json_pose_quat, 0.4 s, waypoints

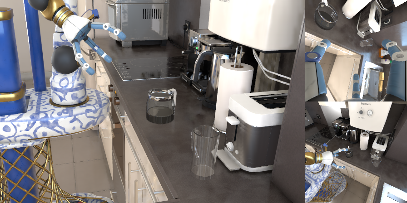R 174 -335 270, 69 -38 -62, -16 -91 38, 136, tips 0 -76 147, 66 38 146, -66 38 146. Camera 54 -1245 495, 26 89 -38, 96 -27 2
{"arm": {"position": [0.174, -0.335, 0.270], "rotation": [0.213, 0.899, -0.001, 0.383], "gripper": 0.136, "thumb": [0.000, -0.076, 0.147], "index": [0.066, 0.038, 0.146], "middle": [-0.066, 0.038, 0.146]}}

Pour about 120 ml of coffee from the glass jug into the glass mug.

{"arm": {"position": [0.251, -0.319, 0.239], "rotation": [0.199, 0.945, 0.056, 0.255], "gripper": 0.137, "index": [0.066, 0.038, 0.147], "middle": [-0.066, 0.038, 0.147]}}
